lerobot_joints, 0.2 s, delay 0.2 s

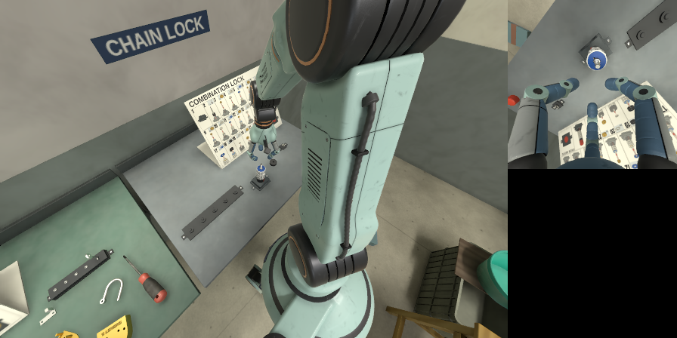R joints 29 7 124 5 43 -54, 315 -179 148, -1 0 -100, 93 36 -1, 46, tips 0 -31 147, 26 15 147, -27 15 147. Torso joints 282. Base. Camera 23 159 672, 41 -41 -82, -71 -71 0
{"j1.pos": 29.2, "j2.pos": 7.5, "j3.pos": 124.2, "j4.pos": 5.2, "j5.pos": 42.6, "j6.pos": -54.1, "grip.pos": 32, "thumb_x.pos": 0.0, "thumb_y.pos": -31.3, "thumb_z.pos": 146.5, "index_x.pos": 26.3, "index_y.pos": 15.3, "index_z.pos": 146.7, "middle_x.pos": -26.5, "middle_y.pos": 15.3, "middle_z.pos": 146.9, "t1.pos": 281.5, "forward.pos": 0.0, "left.pos": 0.0, "turn_left.pos": 0.0}

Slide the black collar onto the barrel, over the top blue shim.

{"j1.pos": 36.5, "j2.pos": 21.2, "j3.pos": 120.5, "j4.pos": 7.8, "j5.pos": 32.8, "j6.pos": -67.3, "grip.pos": 32, "thumb_x.pos": 0.0, "thumb_y.pos": -31.4, "thumb_z.pos": 146.5, "index_x.pos": 26.4, "index_y.pos": 15.4, "index_z.pos": 146.6, "middle_x.pos": -26.7, "middle_y.pos": 15.0, "middle_z.pos": 146.9, "t1.pos": 281.5, "forward.pos": 0.1, "left.pos": 0.0, "turn_left.pos": 0.0}
